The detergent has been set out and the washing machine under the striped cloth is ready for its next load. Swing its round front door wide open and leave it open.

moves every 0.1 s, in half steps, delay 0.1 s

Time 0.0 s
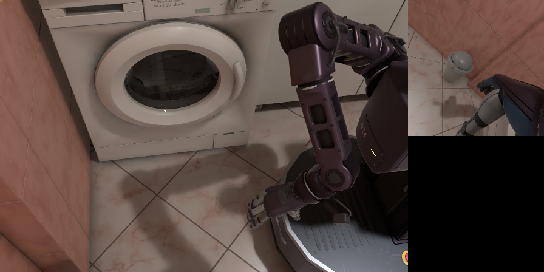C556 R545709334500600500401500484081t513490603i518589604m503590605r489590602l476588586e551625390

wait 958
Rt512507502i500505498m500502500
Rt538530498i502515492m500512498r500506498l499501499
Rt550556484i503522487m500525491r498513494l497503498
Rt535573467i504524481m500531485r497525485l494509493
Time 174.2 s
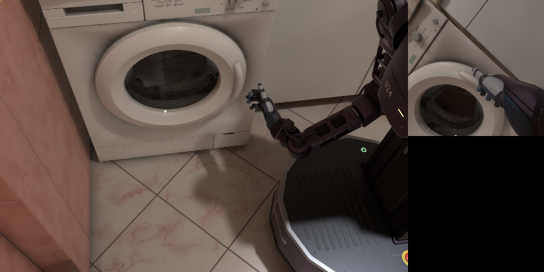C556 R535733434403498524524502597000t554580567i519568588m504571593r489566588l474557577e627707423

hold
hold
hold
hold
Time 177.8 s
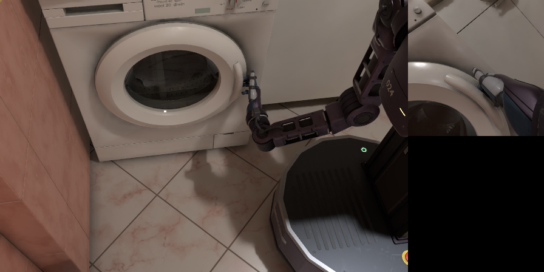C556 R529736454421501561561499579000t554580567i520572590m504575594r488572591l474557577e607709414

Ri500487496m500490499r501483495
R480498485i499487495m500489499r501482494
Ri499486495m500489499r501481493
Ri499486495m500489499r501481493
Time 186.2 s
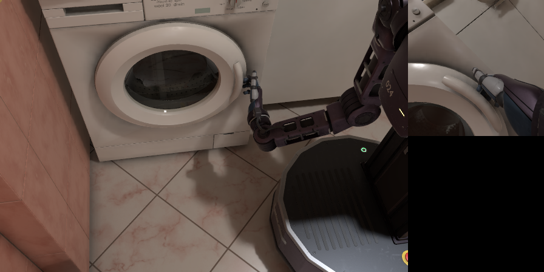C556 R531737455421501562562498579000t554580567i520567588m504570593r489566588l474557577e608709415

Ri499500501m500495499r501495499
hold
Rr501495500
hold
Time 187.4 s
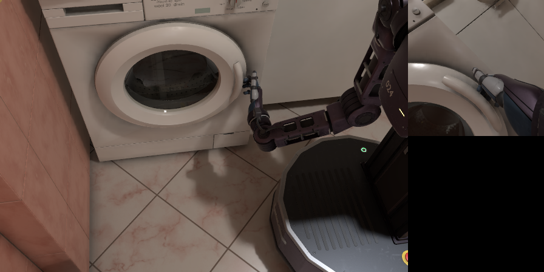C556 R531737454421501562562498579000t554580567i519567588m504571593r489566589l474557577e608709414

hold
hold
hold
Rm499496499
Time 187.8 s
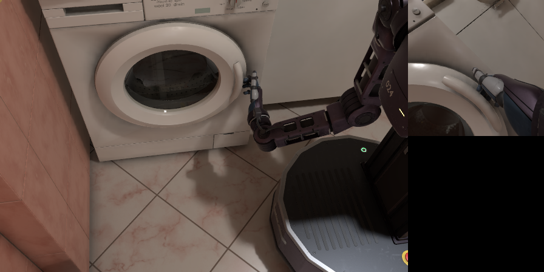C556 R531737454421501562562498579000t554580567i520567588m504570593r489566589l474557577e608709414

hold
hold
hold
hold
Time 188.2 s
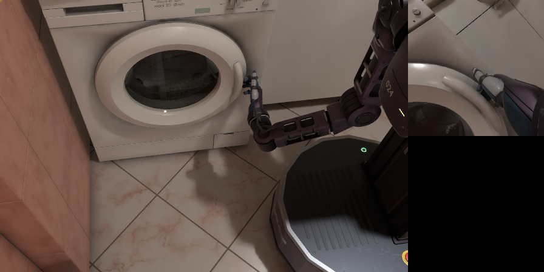C556 R531737454421501562562498579000t554580567i520567588m504570593r489566589l474557577e608709414

Rm500496500
hold
Rr501493499
hold
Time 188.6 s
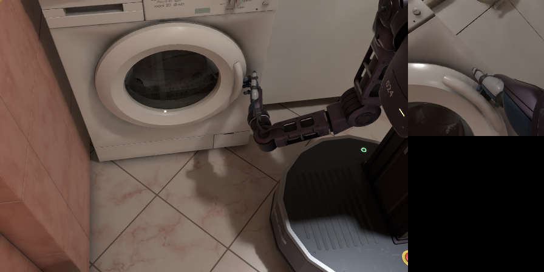C556 R531737454421501562562498579000t554580567i520567588m504571593r489566589l474557577e608709414

hold
hold
hold
hold
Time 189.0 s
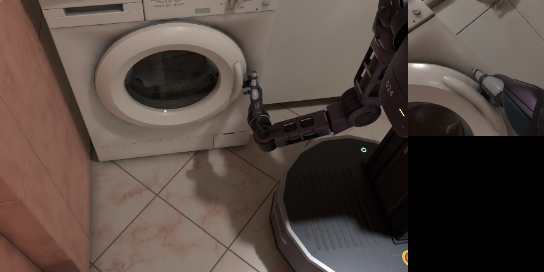C556 R531737454421501562562498579000t554580567i520567588m504570593r489566589l474557577e608709414

Rm501496499r501493498
hold
hold
hold
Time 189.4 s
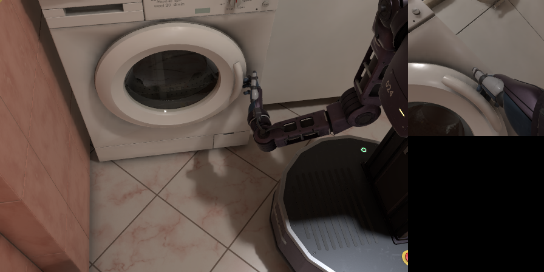C556 R531737454421501562562498579000t554580567i520567588m504570593r489566589l474557577e608709414

Rm500497500
hold
hold
hold
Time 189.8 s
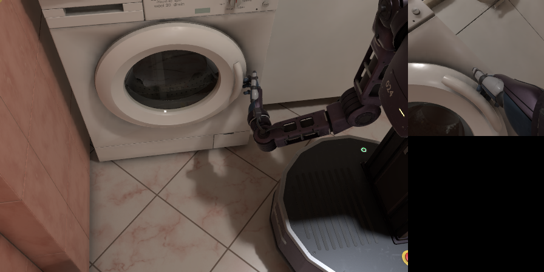C556 R531737454421501562562498579000t554580567i520567588m505570593r489566589l474557577e608709414

hold
Rm499497500r500494498
hold
hold
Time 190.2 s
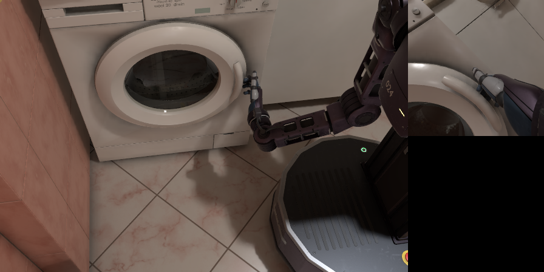C556 R531737454421501562562498579000t554580567i520567588m504570593r489566588l474557577e608709414

Rr500494499
hold
hold
hold
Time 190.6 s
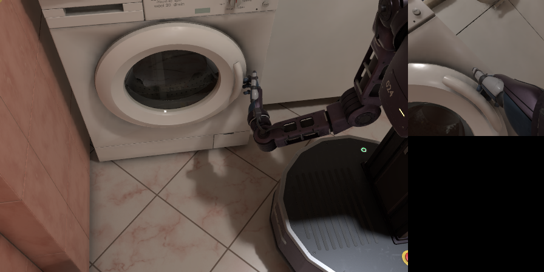C556 R531737454421501562562498579000t554580567i520567588m504571593r489565588l474557577e608709414

Rr501495500
hold
Rm501497499
Rr500495500
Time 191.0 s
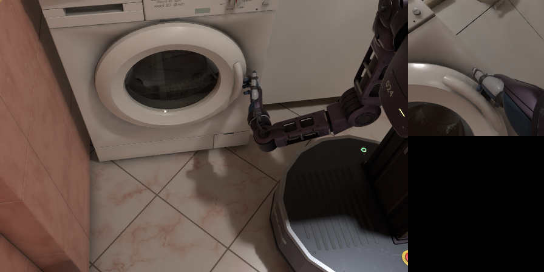C556 R531737454421501562562498579000t554580567i520567588m504571594r489565588l474557577e608709414

Rr500495501
hold
hold
hold
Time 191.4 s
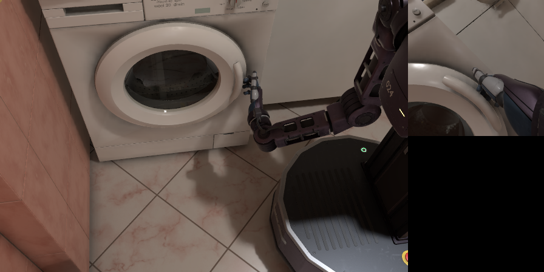C556 R531737454421501562562498579000t554580567i520567588m504571593r489566589l474557577e608709414

hold
hold
hold
Rm499496499
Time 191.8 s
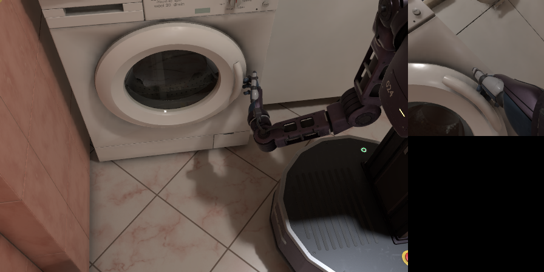C556 R531737454421501562562498579000t554580567i520567588m504571593r489566589l474557577e608709414

hold
hold
Rr501496501
hold
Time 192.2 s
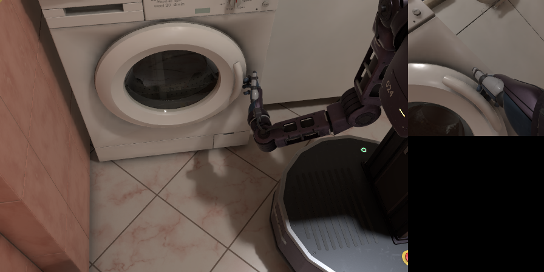C556 R531737454421501562562498579000t554580567i520567588m504571593r489565589l474557577e608709414

hold
hold
Rm500496499
hold
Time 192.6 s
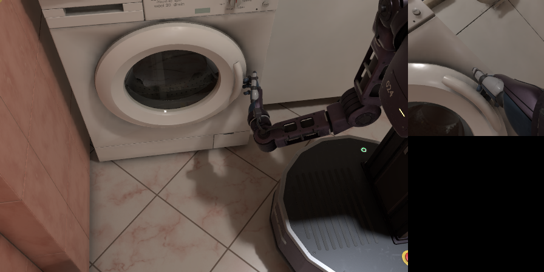C556 R531737454421501562562498579000t554580567i520567588m504571593r489566589l474557577e608709414

Rr500496500
Rm501496499
hold
hold
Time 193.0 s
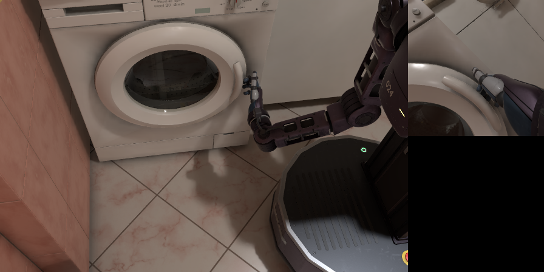C556 R531737454421501562562498579000t554580567i520567588m504571593r489565589l474557577e608709414

hold
Rr500497500
hold
hold
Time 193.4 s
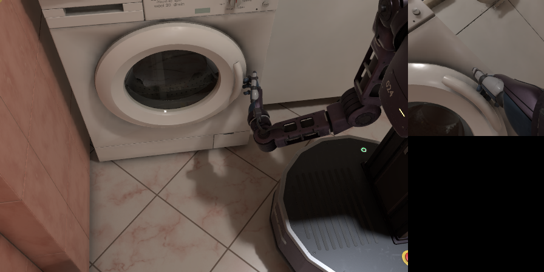C556 R531737454421501562562498579000t554580567i520567588m504571593r489566589l474557577e608709414

hold
Rm500496500r500497501
hold
hold
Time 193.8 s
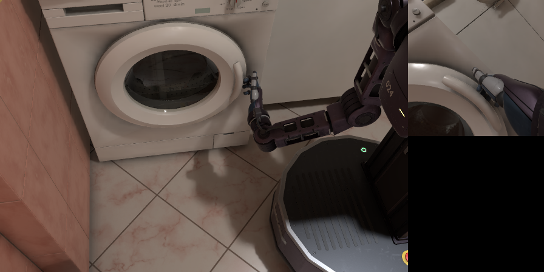C556 R531737454421501562562498579000t554580567i520567588m504571593r489566589l474557577e608709414

hold
hold
hold
hold
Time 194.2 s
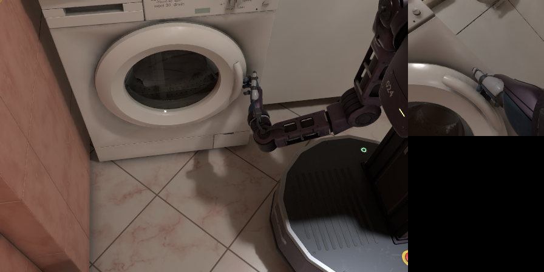C556 R531737454421501562562498579000t554580567i520567588m504571593r489566589l474557577e608709414

hold
hold
hold
Rr500497500
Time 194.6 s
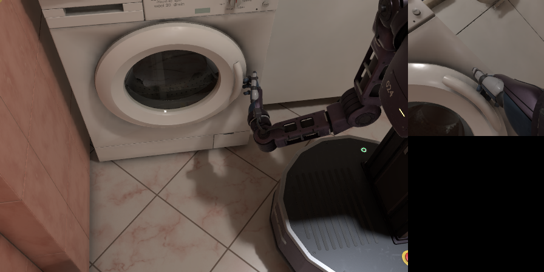C556 R531737454421501562562498579000t554580567i520567588m504571593r489566589l474557577e608709414

hold
Rm500495499
hold
hold
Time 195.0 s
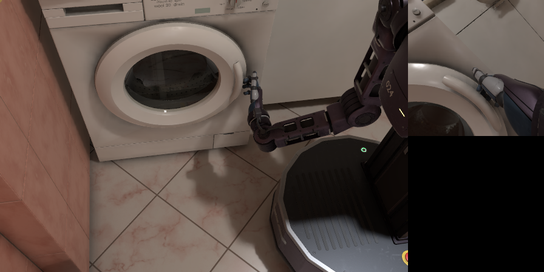C556 R531737454421501562562498579000t554580567i520567588m504571593r489566589l474557577e608709414

hold
hold
hold
hold
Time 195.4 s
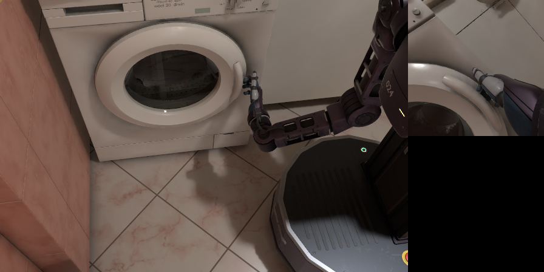C556 R531737454421501562562498579000t554580567i520567588m504571593r489566589l474557577e608709414

hold
hold
hold
hold
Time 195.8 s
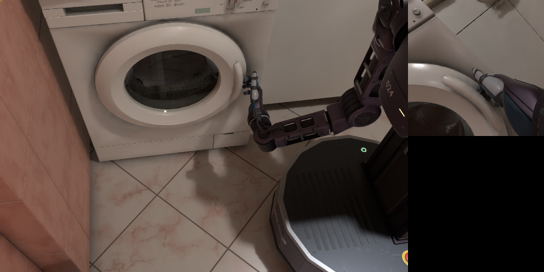C556 R531737454421501562562498579000t554580567i520567588m504571593r489566589l474557577e608709414

hold
Rm499495500
hold
hold
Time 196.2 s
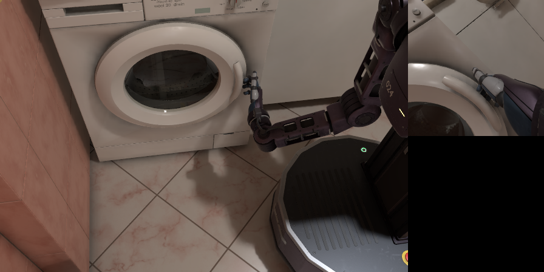C556 R531737454421501562562498579000t554580567i520567588m504571593r489566589l474557577e608709414

R493496503499496503500r500498501
R494496507497492503500
R491496508m501495499e504500520
R485496506e493500518
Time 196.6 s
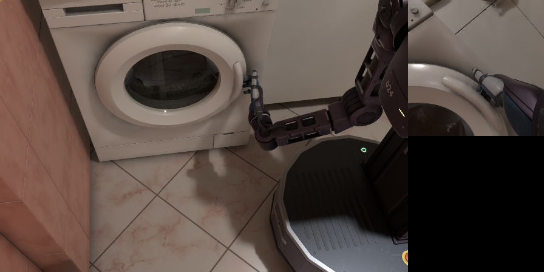C556 R531736455420501560560500580000t554580567i520567588m503568593r489566589l474557577e610709416

R481498502
R479498496501498502500m500498500
R476498495m500498501
R476498495i499500501m500498501r500496499
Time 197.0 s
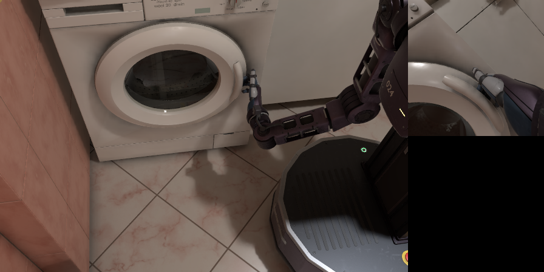C556 R530736456420501561561499580000t554580567i520568588m504570592r489568590l474557577e608709417

Ri499499501m500497502
R479496496i499498501r500494499
R479496492i500497500r500493499
R479496487i500496500r501492499
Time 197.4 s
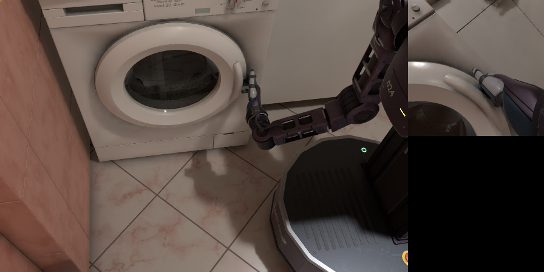C556 R529736455421501561561499579000t554580567i519570588m504571592r488569589l474557577e607709416

R481498482m501496503r501491498
R480496478i500494499r501490498e491500484
R481496480m500494502r501489497
Ri499492498r501487497
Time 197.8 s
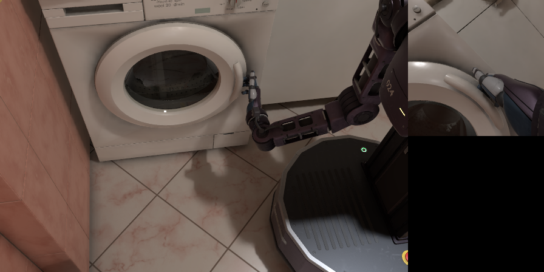C556 R529736454421501561561499579000t554580567i520572589m504574594r489572590l474557577e607709415

R479496483i499490498m500492501r501486496
Rm500491500r501485495
Ri500489497m500490500r501484495
R480496485i500488497r501483494
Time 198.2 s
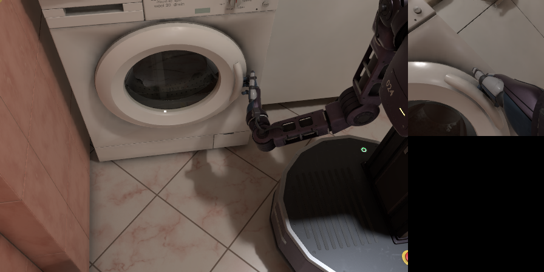C556 R529736454421501561561499579000t554580567i519572589m504574594r488572590l474557577e607709415

Ri499487496m500489499r501482494
Ri499487496r501481493
R479496481i499487496m500489499r501481493
R478498470i500487495r502481492
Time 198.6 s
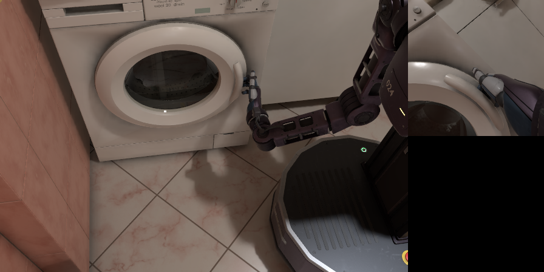C556 R530736454421501561561499579000t554580567i519571589m504572593r488570590l474557577e607709415

R477498458i500486495m501489499r502481492e486498471
R475496448r502480491e485496461
R475496443497494503500i499485495r501479491e486496462
R475496452497490503500i499486495m500490500r501480491e491496480
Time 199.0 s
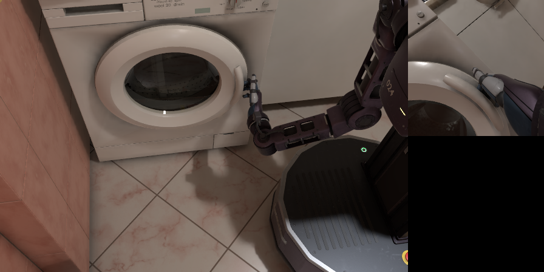C556 R530737449421501561561498579000t554580567i520568588m504570592r489568589l474557577e607709412

R473496468499484503500
R474496476499480503500m500493502
R477496477500478504500i499491498m500495502e512504517
R485496476500480504500i499497501m500491501r500496498e518504521
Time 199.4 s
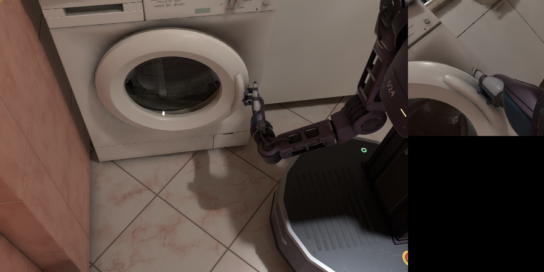C556 R531736443418501557557499582000t554580567i519558583m504573594r490552581l474557577e609708408

R496496471499478503500i500500503m500487500r499508506e527502521
R505496465499472503500i500500502r499511507e539500529
R513496464501464502500i501507503m500485498r499511506e548498545
R520498465501460502500i501509503m500485497r500509503e552496560
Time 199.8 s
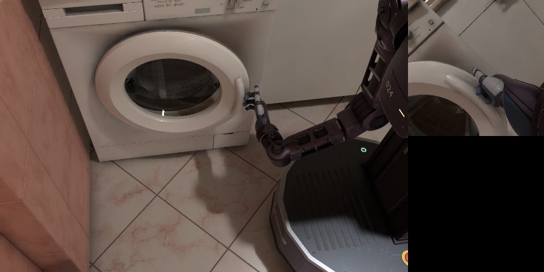C556 R532736437411501546546500589000t554580567i519557585m504573596r489559587l474557577e615709411

R526498474501458502500i501509502m500487496e554492570
R533500486501456502500i500505501m500493498e559486572
R537500495500460500500m500506500e560482559
R525500498500476500500m500509501
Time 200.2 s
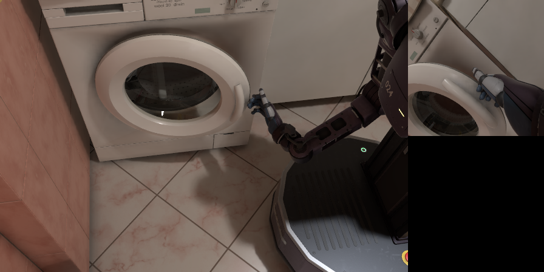C556 R538736432402500520520500598000t554580567i520567588m504560592r489565589l474557577e625707423

Rm500509501
Rm500505501
Rm500503500
hold
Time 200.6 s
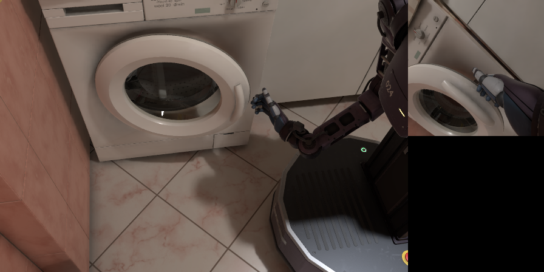C556 R540736431401500513513500599000t554580567i519567588m504570593r489566589l474557577e631706428

hold
hold
hold
R499500498
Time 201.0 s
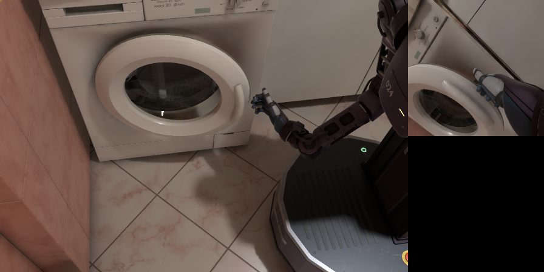C556 R540736431401500513513500599000t554580567i519567588m504571593r489566589l474557577e630706428

hold
hold
hold
hold
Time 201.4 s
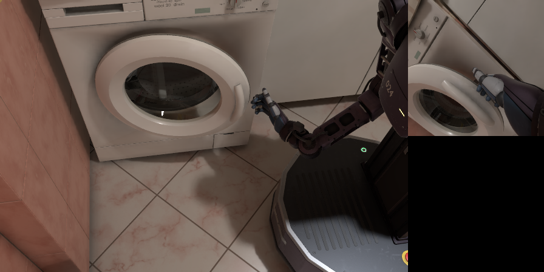C556 R540736431401500513513500599000t554580567i519567588m504571593r489566589l474557577e630706428

hold
hold
hold
hold
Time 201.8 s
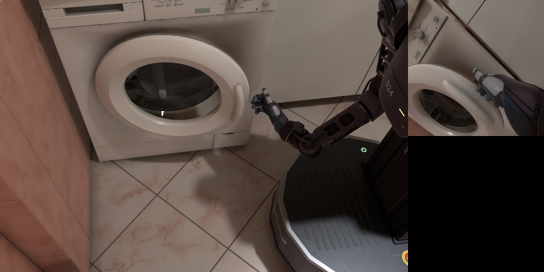C556 R540736431401500513513500599000t554580567i519567588m504571593r489566589l474557577e630706428

hold
hold
hold
hold
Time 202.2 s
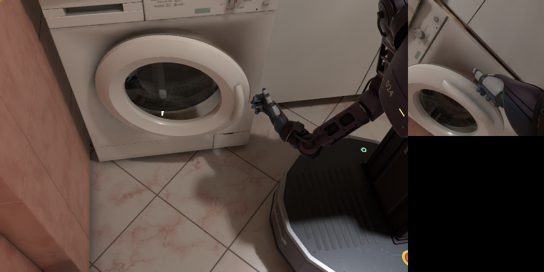C556 R540736431401500513513500599000t554580567i519567588m504571593r489566589l474557577e630706428

hold
hold
hold
hold
